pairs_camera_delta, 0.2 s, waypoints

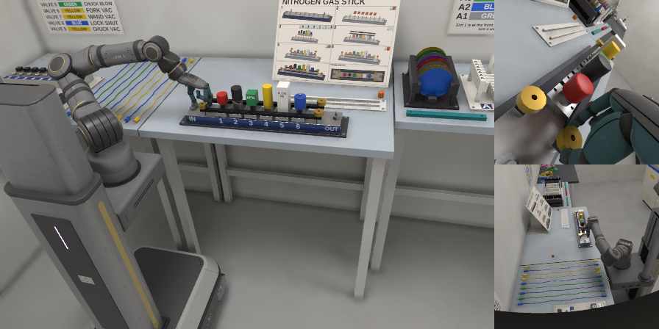R -144 -193 1219, 10 78 62, 96 8 -26, 12, tips 8 23 104, 15 57 105, 5 38 53. Base. Camera 1509, -9 -78 -62

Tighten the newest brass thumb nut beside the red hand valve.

position x=+0 y=+0 z=+0 rotation rx=+0.0 ry=+0.4 rz=+0.4 grip=+3 thumb thumb_x=+1 thumb_y=-2 thumb_z=+0 index index_x=+0 index_y=+2 index_z=+0 middle middle_x=+0 middle_y=+0 middle_z=+0 | base forward=+0 left=+0 turn_left=+0.0
